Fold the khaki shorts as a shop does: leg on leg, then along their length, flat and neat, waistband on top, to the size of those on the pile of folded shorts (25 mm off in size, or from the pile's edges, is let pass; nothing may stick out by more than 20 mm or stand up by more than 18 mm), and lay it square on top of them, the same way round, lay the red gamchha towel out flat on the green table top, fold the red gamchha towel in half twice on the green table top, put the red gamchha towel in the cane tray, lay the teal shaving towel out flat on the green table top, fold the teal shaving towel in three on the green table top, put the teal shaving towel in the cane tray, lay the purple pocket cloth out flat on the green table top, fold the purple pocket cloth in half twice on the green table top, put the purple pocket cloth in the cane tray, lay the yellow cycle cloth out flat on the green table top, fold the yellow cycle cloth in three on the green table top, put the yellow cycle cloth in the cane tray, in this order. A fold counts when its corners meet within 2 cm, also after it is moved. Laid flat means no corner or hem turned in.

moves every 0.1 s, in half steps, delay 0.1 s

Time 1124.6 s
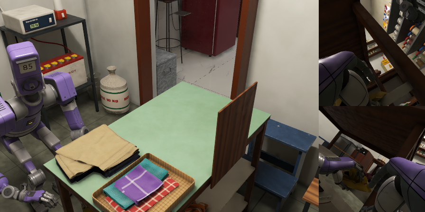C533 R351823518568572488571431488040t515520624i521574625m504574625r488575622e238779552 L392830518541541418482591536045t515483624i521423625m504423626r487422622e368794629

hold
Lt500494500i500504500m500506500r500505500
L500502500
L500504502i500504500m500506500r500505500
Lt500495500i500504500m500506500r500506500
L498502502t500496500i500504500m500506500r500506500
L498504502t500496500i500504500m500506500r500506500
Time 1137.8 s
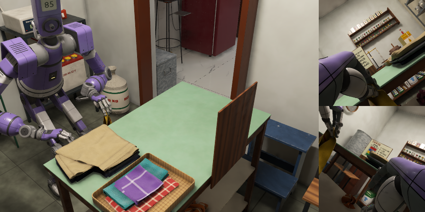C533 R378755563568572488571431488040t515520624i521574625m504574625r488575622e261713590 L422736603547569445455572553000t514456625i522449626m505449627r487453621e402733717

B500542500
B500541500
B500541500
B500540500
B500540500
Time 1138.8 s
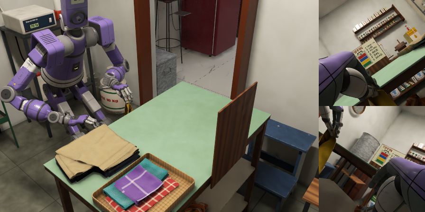C533 R405755593568572488571431488040t515520624i521574625m504574625r488575622e288713620 L448736633547569445455572553000t514456625i522449626m505449627r487453621e428733747

B500530500
B500528500
B500525500
B500522500
B500519500
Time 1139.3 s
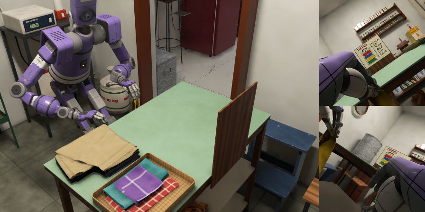C533 R414755603568572488571431488040t515520624i521574625m504574625r488575622e297713631 L457736643547569445455572553000t514456625i522449626m505449627r487453621e438733757

B500517500
B500514500
B500511500
B500508500
hold
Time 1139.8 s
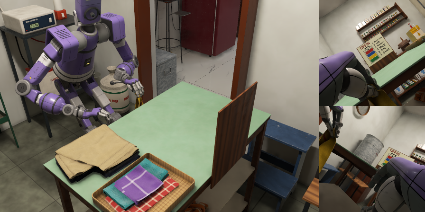C533 R418755608568572488571431488040t515520624i521574625m504574625r488575622e302713636 L462736649547569445455572553000t514456625i522449626m505449627r487453621e442733762

B500502500
hold
hold
hold
hold
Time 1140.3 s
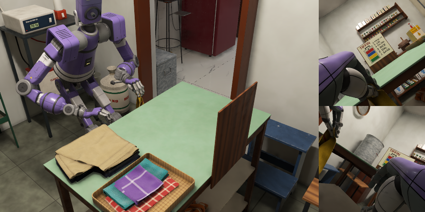C533 R419755609568572488571431488040t515520624i521574625m504574625r488575622e302713636 L462736649547569445455572553000t514456625i522449626m505449627r487453621e443733762

hold
hold
hold
hold
hold
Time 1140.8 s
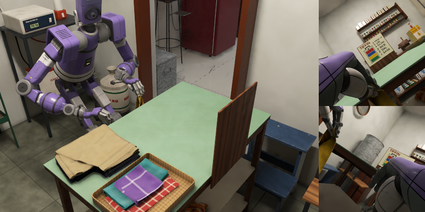C533 R419755609568572488571431488040t515520624i521574625m504574625r488575622e302713636 L462736649547569445455572553000t514456625i522449626m505449627r487453621e443733762

hold
hold
hold
hold
hold
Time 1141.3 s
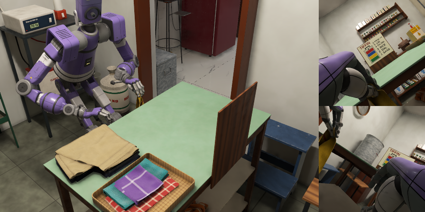C533 R419755609568572488571431488040t515520624i521574625m504574625r488575622e302713636 L462736649547569445455572553000t514456625i522449626m505449627r487453621e443733762

hold
hold
hold
hold
hold
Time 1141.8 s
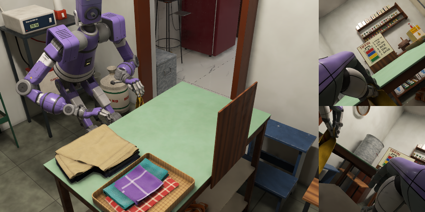C533 R419755609568572488571431488040t515520624i521574625m504574625r488575622e302713636 L462736649547569445455572553000t514456625i522449626m505449627r487453621e443733762

hold
hold
hold
hold
hold
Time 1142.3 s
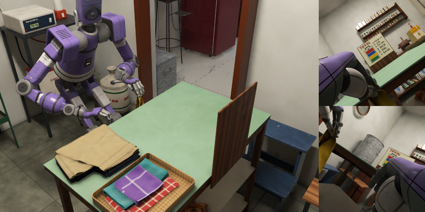C533 R419755609568572488571431488040t515520624i521574625m504574625r488575622e302713636 L462736649547569445455572553000t514456625i522449626m505449627r487453621e443733762

hold
hold
hold
hold
hold
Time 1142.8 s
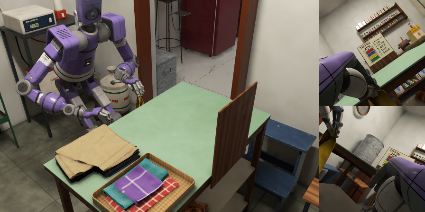C533 R419755609568572488571431488040t515520624i521574625m504574625r488575622e302713636 L462736649547569445455572553000t514456625i522449626m505449627r487453621e443733762

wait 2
R500502500504500500500 L500496500500502500500
R502502502510500497500 L500494500500506500500
R504504504516502495500 L500490500500512500500
R504506504520502495500 L500486500500514500500
R504508504520502497500 L502484502500514500500
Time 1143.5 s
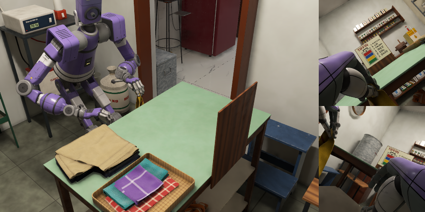C533 R419756610570571495569430480040t515520624i521574625m504574625r488575622e303714636 L462734649543569442459572556000t514456625i522449626m505449627r487453621e447731764

R504506504520500497500 L500484500500516500500
R504506506522502495500 L500484500500516500500
R504506506522502495500 L500484500500516500500
R504508506522502495500 L500484502500516502500
R504508506520502495500 L500486502500514502500
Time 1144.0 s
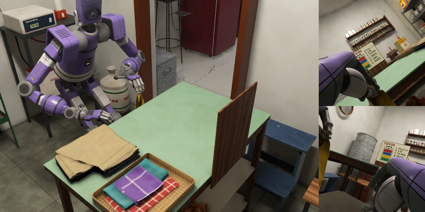C533 R421757611573568507566433466040t515520624i521574625m504574625r488575622e304715635 L462730649534569437467572561000t514456625i522449626m505449627r487453621e455725767

R504508508522502495500 L500484500500516500500
R504506506522500495500 L500486500500516500500
R504508506522500495500 L500486500500516500500
R504508506520502495500 L500486500500514500500
R506508506520502495500 L500484500500516500500
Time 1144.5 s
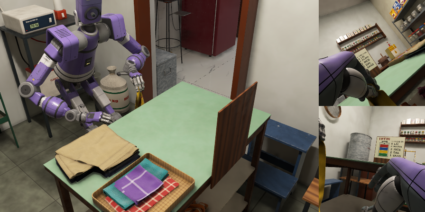C533 R422759613577562518562437453040t515520624i521574625m504574625r488575622e306716635 L461726649525569433475572565000t514456625i522449626m505449627r487453621e463719770

R506506508522502495500 L500484500500516500500
R506508508522502495500 L500486500500518500500
R504508508522502495500 L500486500500518500500
R504508508520500495500 L500486502500518500500e532460506
R504508508520500497500 L500486502500518500500e532458506
